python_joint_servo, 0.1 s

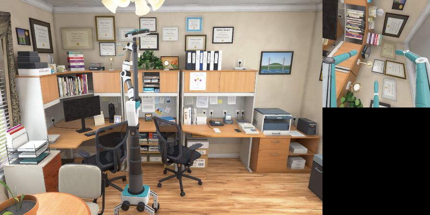R joints 145 33 -17 49 -2 -101 5, 328 -702 1227, 82 -56 -10, -11 -34 94, 134, tips 0 -74 200, 64 37 199, -64 37 199. Torso joints 535. Base. Camera -540 2139 1145, 11 -97 -24, -99 -11 0
arm.servo_j([2.536, 0.568, -0.305, 0.861, -0.034, -1.754, 0.083])
arm.gripper.move(0.134)
arm.move_thumb(0.000, -0.074, 0.200)
arm.move_index(0.064, 0.037, 0.199)
arm.move_middle(-0.064, 0.037, 0.199)
torso.move(0.535)
base.move(0.000, 0.000, 0.000)

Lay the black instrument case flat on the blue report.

arm.servo_j([2.532, 0.566, -0.306, 0.862, -0.035, -1.754, 0.086])
arm.move_index(0.064, 0.037, 0.200)
arm.move_middle(-0.064, 0.037, 0.200)
base.move(0.032, 0.003, 0.029)
